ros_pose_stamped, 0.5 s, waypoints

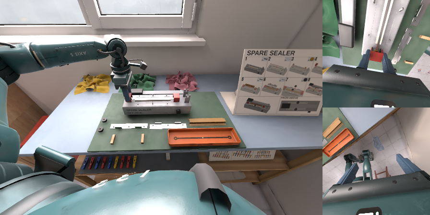R 337 -341 305, 0 1 -100, 0 -100 -1, 110. L 455 297 102, 0 0 -100, -94 -33 0, 33. Base. Head 18 45. Camera 107 25 438, 67 22 -71, 31 -95 0
right_pose: {position: {x: 0.3366, y: -0.3409, z: 0.3051}, orientation: {x: -1.000, y: 0.000, z: 0.000, w: 0.003}}
right_gripper: {position: 0.1100}
left_pose: {position: {x: 0.4550, y: 0.2971, z: 0.1018}, orientation: {x: 0.817, y: -0.577, z: 0.000, w: 0.002}}
left_gripper: {position: 0.0333}
base: {forward: 0.0000, left: 0.0000, turn_left: 0.000}
head: {pan: 0.313, tilt: 0.784}

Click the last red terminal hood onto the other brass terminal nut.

right_pose: {position: {x: 0.3368, y: -0.3410, z: 0.3052}, orientation: {x: -1.000, y: 0.000, z: 0.000, w: 0.003}}
left_pose: {position: {x: 0.4551, y: 0.2971, z: 0.0943}, orientation: {x: 0.817, y: -0.577, z: 0.000, w: 0.002}}
left_gripper: {position: 0.0000}
base: {forward: -0.0001, left: 0.0001, turn_left: 0.000}
head: {pan: 0.312, tilt: 0.783}
